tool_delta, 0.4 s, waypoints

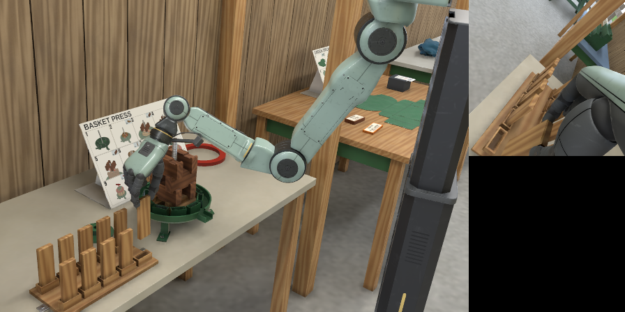R -193 729 1290, -7 100 5, -58 0 -82, 20, tips 20 29 148, 20 83 150, 8 54 76, -13 52 67. Base. Camera 930, 3 41 91, 100 -8 0

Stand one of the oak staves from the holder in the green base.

R380389470496501451485t501512497i502488498m500499501r500500500 B500500500
